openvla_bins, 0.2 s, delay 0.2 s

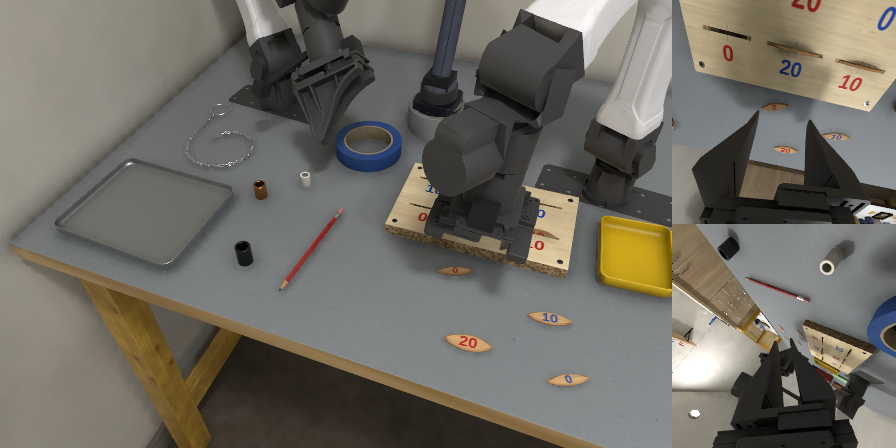R -22 -128 787, 25 96 -14, 44 1 90, 16. L 182 12 695, -5 74 67, 92 29 -25, 62. Camera 568, -5 -71 -70

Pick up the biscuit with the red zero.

147 127 130 110 96 115 56 121 135 131 131 115 109 211
